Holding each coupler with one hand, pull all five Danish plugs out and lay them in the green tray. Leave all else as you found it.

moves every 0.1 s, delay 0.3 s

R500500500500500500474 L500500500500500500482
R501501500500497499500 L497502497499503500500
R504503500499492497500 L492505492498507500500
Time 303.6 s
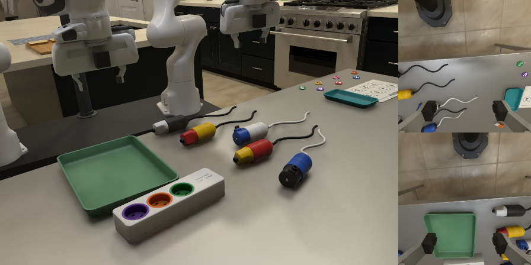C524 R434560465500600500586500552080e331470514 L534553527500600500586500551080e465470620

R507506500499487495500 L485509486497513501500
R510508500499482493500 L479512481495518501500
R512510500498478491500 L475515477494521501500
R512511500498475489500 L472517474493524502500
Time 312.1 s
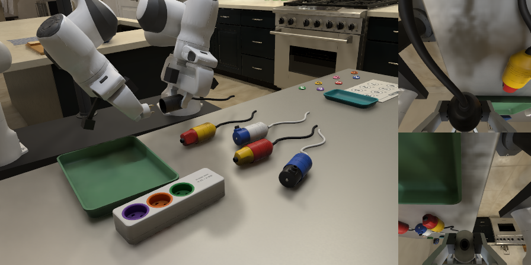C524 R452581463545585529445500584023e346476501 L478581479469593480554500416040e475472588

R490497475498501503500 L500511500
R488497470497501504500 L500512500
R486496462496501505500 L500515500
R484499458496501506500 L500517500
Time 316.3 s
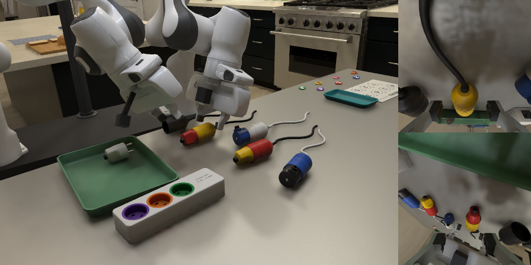C524 R477577446555584501441538571054e359485493 L499590464471593476564500423062e481481570

L500501500
hold
hold
L500500500
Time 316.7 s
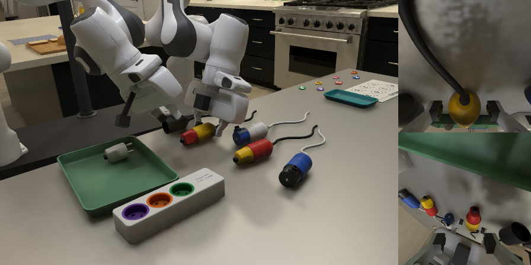C524 R477578446554584501441538571054e359485493 L497594463471593476564500423062e481482567

L500500500500500500460
L500500500500500500490
L500500500500500500490
L500500500500500500490
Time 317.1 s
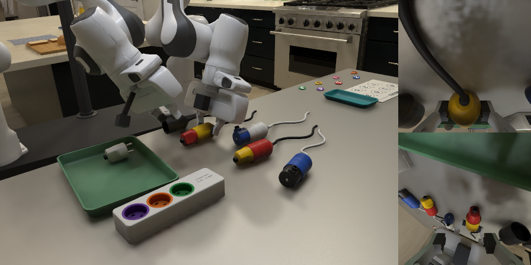C524 R477577446555584501441538571054e359485493 L497594463471593476564500423040e481482567

hold
L500499500
L500492500
L500482500
L500472500
L500469500
L500472500
L500479500
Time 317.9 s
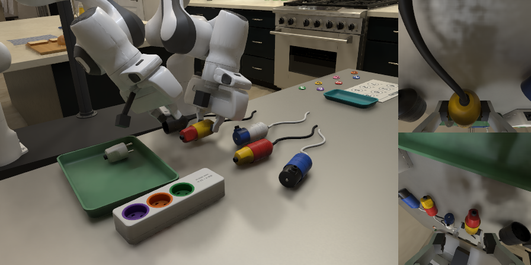C524 R477578446554584501441538571054e359485493 L497591463471593476564500423040e481481569

L500488499
hold
hold
hold
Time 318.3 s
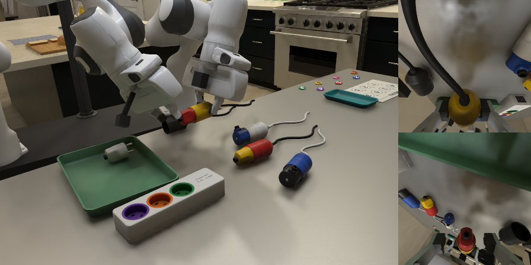C524 R477578446555584501441538571054e359485493 L497579463471593476564500423040e480478575

hold
R505501503
R511503507e509504504
R515505511 L501500501
R516505512500500499500
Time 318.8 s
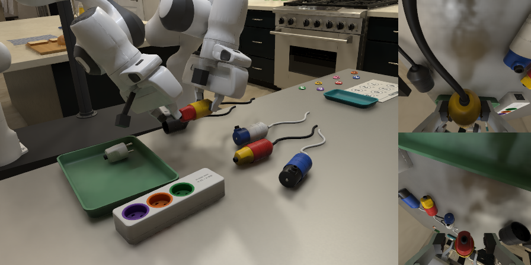C524 R477578446554584501441538571054e359485493 L497578463471593476564500423040e480477575

R512504509
R508503507500500500460
R505501503500500500460
R502500501500500500460 L499500499
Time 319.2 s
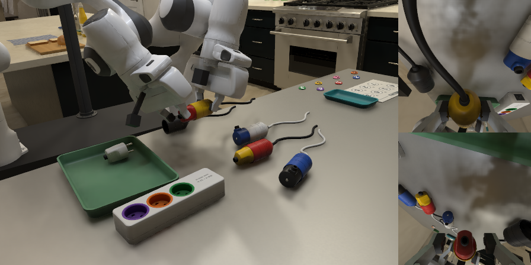C524 R482579449555584501441538571054e363487494 L497578463471593476564500423040e480477575

R500501500500500500460
R500500501500500500472
hold
L500499500
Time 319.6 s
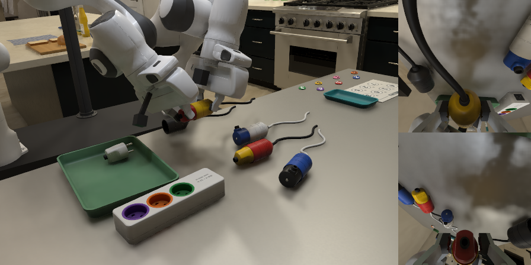C524 R485580451555584501441538571029e365488494 L497578463471593476564500423040e480477575

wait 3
R495501496 L500500500
R490501491
R486500486
R484500483
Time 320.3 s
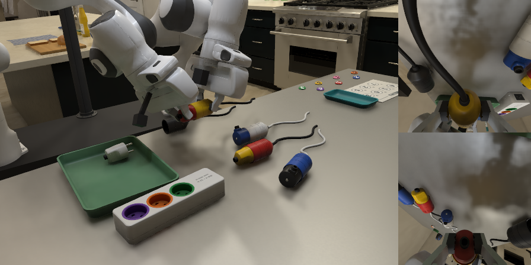C524 R485580451555584501441538571023e365488494 L497578463471593476564500423040e480477575

R481500480
R479501476499501500500
R477501474
R480500477
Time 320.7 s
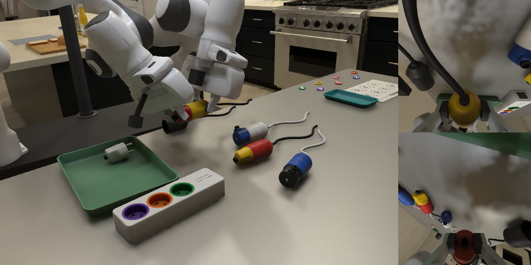C524 R482580450555583502440538571023e363487493 L494578462470592475563500422040e480478575

R492498495
hold
hold
hold
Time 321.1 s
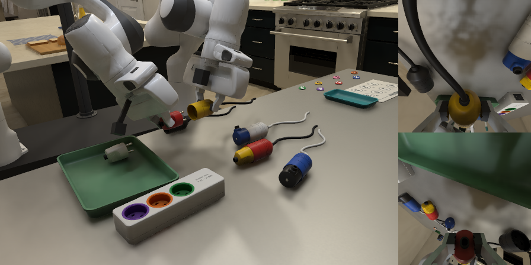C524 R474580442556583501441539571023e359486491 L497578463471592475564500423040e480477575

R494500493502501502500 L500504500
R487500487504502504500 L500508500
R479499479506503506500 L500511500
R474498476508504508500 L500513500
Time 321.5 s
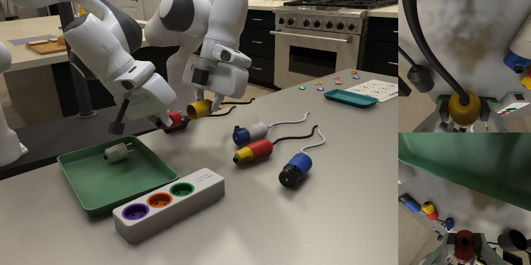C524 R474580442555583500441539571023e359485491 L497578463471593476564500423040e480477575

R468498471510505509500 L500516500
R465501468511506511500 L500518500
R468512471511506511500 L500518500
R475523477510505510500 L500516500
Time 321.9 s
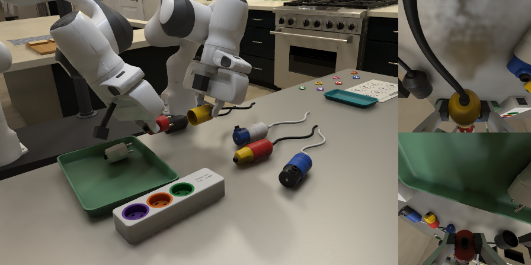C524 R465580434548588506442527577023e356484490 L497583463471593476564500423040e481479573

R485531488507503507500 L500514500e497505492
R494529495503502504500 L500511500
R500521501 L499507500
R501513500500500500531 L501504500501500500522
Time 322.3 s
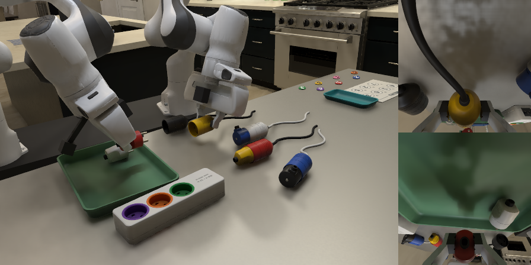C524 R452585423535592517446505584023e355486484 L497590463471593476564500423040e481481569

R500507500 L500502500
R500504500
R500501501
hold
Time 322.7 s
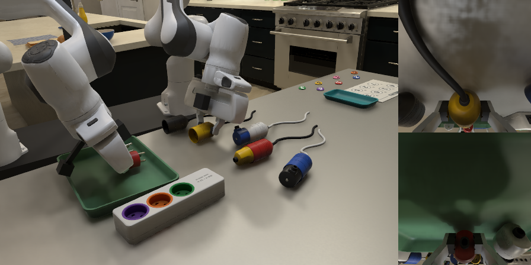C524 R450595421532593520447500585023e358490481 L497594463471593476564500423040e481482567

hold
hold
hold
hold
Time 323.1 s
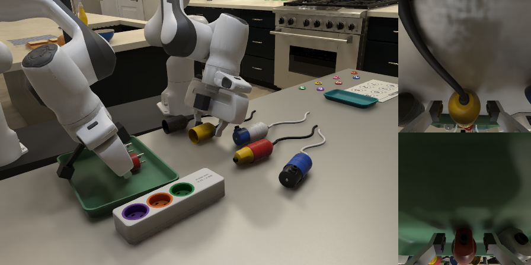C524 R450596421532593520447500585054e358490480 L497594463471593476564500423062e481482567

R499491499 L501495501
R499481499 L502490502
R505471501501500499500 L504484502
R516469506502500498500 L508482502
R531476512502500497500e508501506 L516481501500501500500
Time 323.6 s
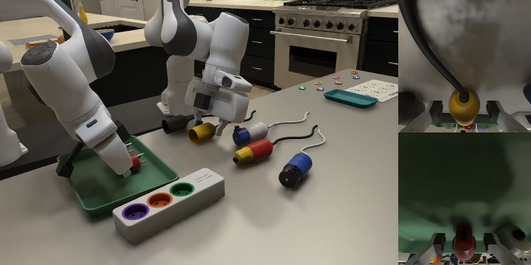C524 R450593421532593520447500585054e357489481 L497593463471593476564500423062e481482567

R543486519502499497500 L522482501500502500500
R549495522503499497500 L529488500500503500500
R548497520503499496500 L533493499500503500500
R550497521502499495500 L535497498500503500500
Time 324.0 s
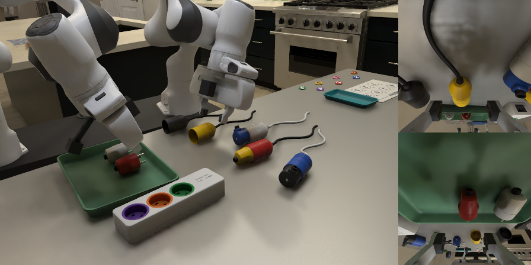C524 R459581425535591522447500585054e357488484 L503585463471593476563500422062e481480571

R550498521502500495500 L536500498500503500500
R550498521502500495500 L534500498500503500500
R549498520502500495500 L532500498500502500500
R546498520503499496500 L527500498500502500500
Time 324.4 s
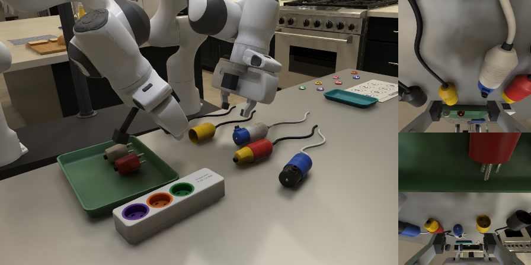C524 R481580434540588526446499584054e366495482 L517582463470593478559500419062e485481570

R540498517502500496500 L522500498
R531499513501500496500 L517501499499501500500
R523500510501500497500 L513500500499501500500
R512500504 L507500500
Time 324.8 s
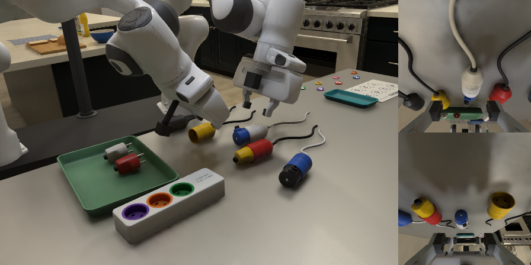C524 R502579442544585530445499584054e376506482 L530582462469593479556500417062e490485566

hold
hold
hold
L497508498
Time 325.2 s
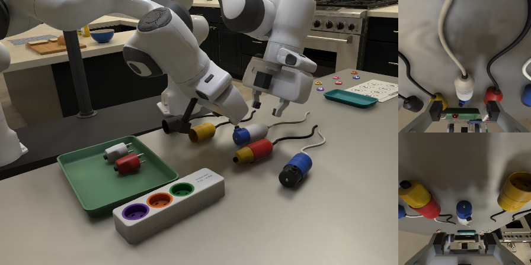C524 R510579445546583530445500584054e381514482 L535582461468593479555500416062e493486565

L494517496
L491525494
L492526494
L494521495
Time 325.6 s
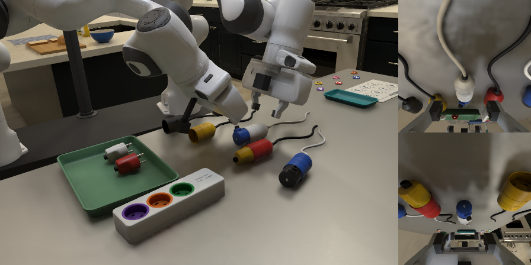C524 R510578445547583530445500584054e381513482 L534584461468593479555500416062e493487564

L496514497500500500460
L498506498500500500460
L498504499500500500460
hold
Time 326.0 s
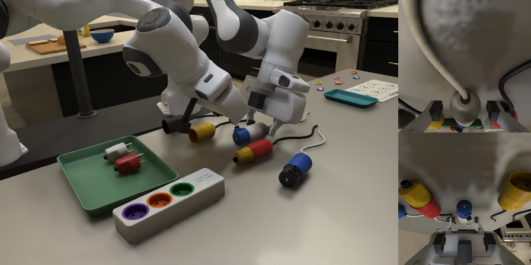C524 R510579445547583530445500584054e381513482 L531594459468593479555500416062e493490560

hold
L500499500500500500460
L500499500500500500490
L501499500500500500490
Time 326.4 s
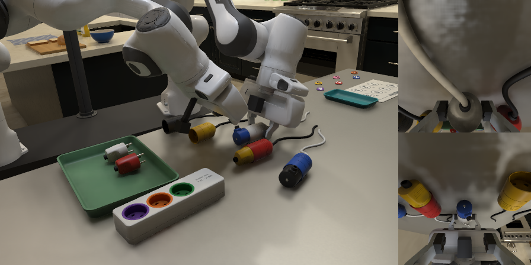C524 R510578445547583530445500584054e381513482 L530596458468593479555500416045e493491559

L501500500500500500490
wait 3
L500491500
L500483500
L500474500
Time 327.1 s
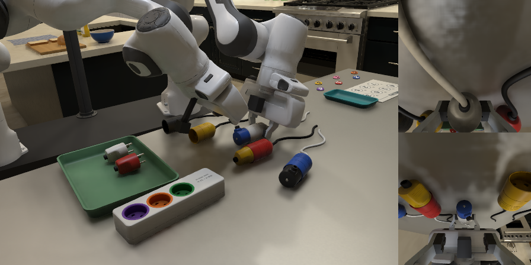C524 R510578445547583530445500584054e381513482 L530596458468593479555500416040e493491559

L499472500
L500473500
L500480500
L500490500
